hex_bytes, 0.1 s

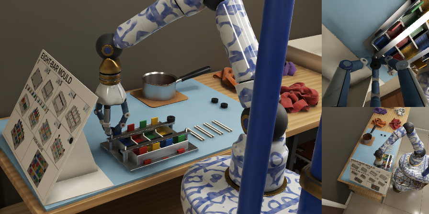R -124 610 1177, 1 100 1, 80 0 -60, 21, tips 0 -18 146, 15 9 146, -16 10 146. Base. Camera 701, 2 41 91, 100 -4 0

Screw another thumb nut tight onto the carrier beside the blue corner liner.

8247F4810800800800F55800800800800800800800800800800800800
